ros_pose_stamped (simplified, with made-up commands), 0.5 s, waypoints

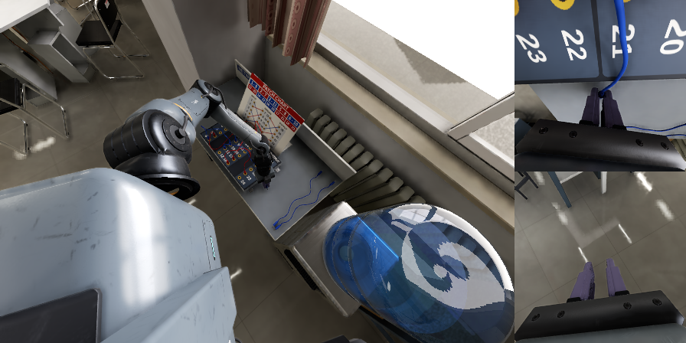R -278 33 820, -51 5 -86, -2 100 7, 24. L 298 307 832, 4 -30 -95, 99 12 0, 10. Base. Head 74 69. Camera 175 54 1744, 10 35 -93, 96 -27 0
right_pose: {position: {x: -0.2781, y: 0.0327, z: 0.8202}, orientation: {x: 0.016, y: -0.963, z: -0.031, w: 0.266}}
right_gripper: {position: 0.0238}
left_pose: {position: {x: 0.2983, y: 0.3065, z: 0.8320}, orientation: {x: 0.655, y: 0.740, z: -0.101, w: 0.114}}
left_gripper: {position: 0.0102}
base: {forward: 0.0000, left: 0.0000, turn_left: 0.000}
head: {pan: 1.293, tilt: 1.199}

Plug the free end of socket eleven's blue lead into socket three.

right_pose: {position: {x: -0.2779, y: 0.0331, z: 0.8201}, orientation: {x: 0.016, y: -0.963, z: -0.031, w: 0.266}}
left_pose: {position: {x: 0.2954, y: 0.3892, z: 0.9917}, orientation: {x: 0.510, y: 0.848, z: -0.076, w: 0.122}}
left_gripper: {position: 0.0000}
base: {forward: 0.0001, left: 0.0003, turn_left: 0.000}
